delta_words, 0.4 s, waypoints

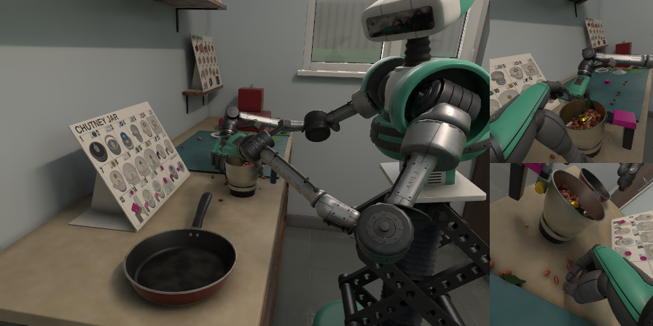R -52 425 1136, 0 100 0, -20 0 -98, 0, tips 15 38 124, 16 56 126, 6 44 74, -10 40 66, -21 39 59. L 12 305 962, 16 74 65, 62 43 -65, 96, tips 15 21 118, 21 -115 119, 4 -115 120, -12 -116 117, -27 -110 98. Base. Camera 1244, 1 32 95, 100 -3 0

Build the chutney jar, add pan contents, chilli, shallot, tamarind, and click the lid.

Rt500499500i500500500m500500500r500500500l500500500 L left 1 down 24 near 12 tipaway 15 ccw 14 tipright 16t501501499m500500500r500500500l499497497 B500500500
